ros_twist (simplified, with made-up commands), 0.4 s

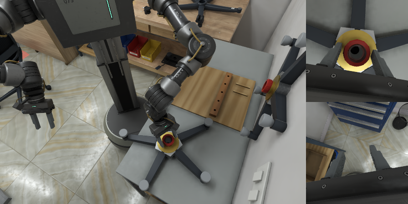R 413 -334 173, 55 -13 -82, -23 -97 0, 56. L 592 189 72, 38 14 -91, 35 -94 0, 67. Camera 896 90 884, -54 9 -83, 25 97 -7

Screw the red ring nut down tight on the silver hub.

right_twist: {linear: {x: 0.000, y: 0.000, z: 0.000}, angular: {x: 0.00, y: 0.00, z: 0.00}}
right_gripper: {position: 0.056}
left_twist: {linear: {x: -0.002, y: -0.001, z: -0.004}, angular: {x: -0.26, y: 0.50, z: 0.41}}
left_gripper: {position: 0.067}
